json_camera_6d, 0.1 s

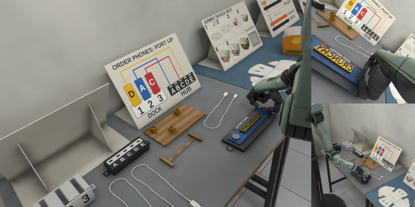R 434 23 989, 13 81 58, -68 -36 64, 19, tips 18 28 129, 23 81 130, 8 52 89, -14 49 80. Base. Camera 660, -14 -82 -56
{"arm": {"position": [0.434, 0.023, 0.989], "rotation": [-0.726, 0.472, -0.499, -0.676, -0.357, 0.645], "gripper": 0.019, "thumb": [0.018, 0.028, 0.129], "index": [0.023, 0.081, 0.130], "middle": [0.008, 0.052, 0.089], "ring": [-0.014, 0.049, 0.080]}, "base": [0.000, 0.000, 0.000]}

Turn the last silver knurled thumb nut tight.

{"arm": {"position": [0.417, 0.034, 0.980], "rotation": [-0.728, 0.469, -0.500, -0.675, -0.361, 0.643], "gripper": 0.017, "thumb": [0.022, 0.031, 0.128], "index": [0.023, 0.081, 0.130], "middle": [0.008, 0.052, 0.089], "ring": [-0.014, 0.049, 0.080]}, "base": [0.000, 0.000, 0.000]}
